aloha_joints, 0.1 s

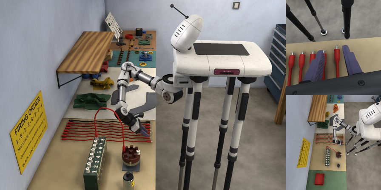R joints 40 102 -108 134 131 -78 70, 396 112 70, -69 -10 -72, -16 99 1, 36. Torso joints 670. Base. Camera 344 1630 1202, 4 -87 -49, -100 -5 0
[0.699, 1.781, -1.889, 2.346, 2.285, -1.362, 1.229, 0.33, 0.670, 0.000, 0.000, 0.000]

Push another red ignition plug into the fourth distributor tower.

[0.748, 1.730, -1.949, 2.329, 2.313, -1.314, 1.265, 0.33, 0.672, 0.000, 0.000, 0.000]
